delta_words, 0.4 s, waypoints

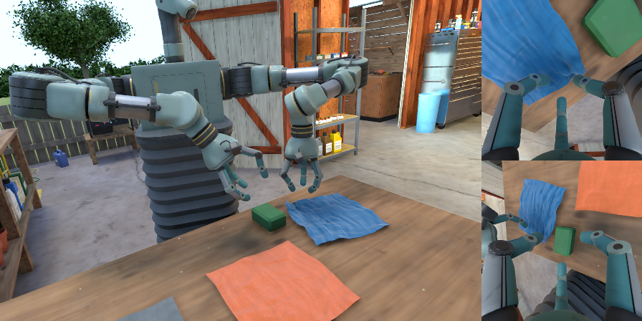R 3 285 643, 59 81 4, -81 59 -5, 67, tips 0 -41 146, 36 21 147, -36 21 147. L 153 348 751, 0 100 0, -97 0 -23, 42, tips 0 29 146, 25 -15 147, -25 -15 147. Camera 428, -2 33 95, 100 8 0

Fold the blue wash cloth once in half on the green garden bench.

R right 0 close 1t500500500i500500499m500500500 L left 6 down 23 cw 20t500500500i500500500m500500500
